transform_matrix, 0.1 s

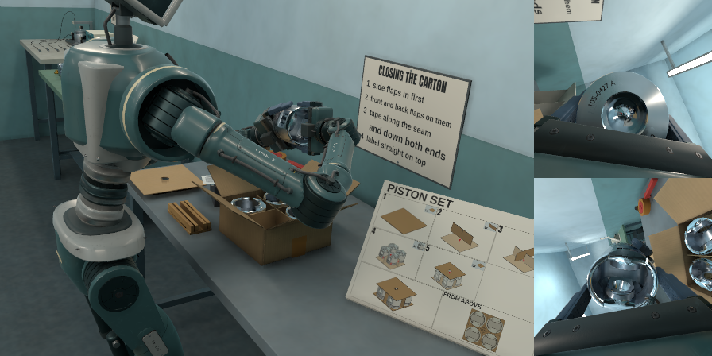R 494 -20 347, 12 98 -18, -4 -17 -98, 105. L 509 17 348, 37 -80 48, -56 22 80, 104. Base. Camera -314 -1158 733, 49 79 -36, 86 -51 5
right matrix: 0.992 -0.045 0.117 0.494 -0.123 -0.171 0.978 -0.020 -0.024 -0.984 -0.176 0.347; gripper: 0.105
left matrix: 0.740 -0.561 0.370 0.509 0.563 0.216 -0.798 0.017 0.368 0.799 0.476 0.348; gripper: 0.104
base: 0.000 0.000 0.000

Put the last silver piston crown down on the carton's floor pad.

right matrix: 0.992 -0.043 0.117 0.493 -0.122 -0.169 0.978 -0.020 -0.022 -0.985 -0.173 0.349; gripper: 0.094
left matrix: 0.740 -0.562 0.371 0.509 0.563 0.216 -0.798 0.016 0.368 0.799 0.476 0.350; gripper: 0.094
